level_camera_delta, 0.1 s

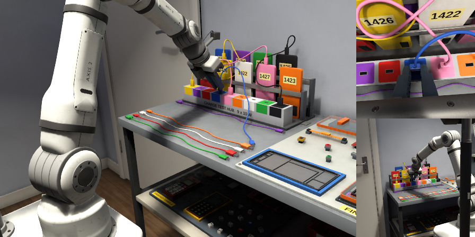R 114 284 1103, 44 82 36, 63 0 -78, 15. Base. Camera 1152, -2 34 94, 100 7 0

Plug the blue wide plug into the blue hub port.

R500510500500500500485 B500500500
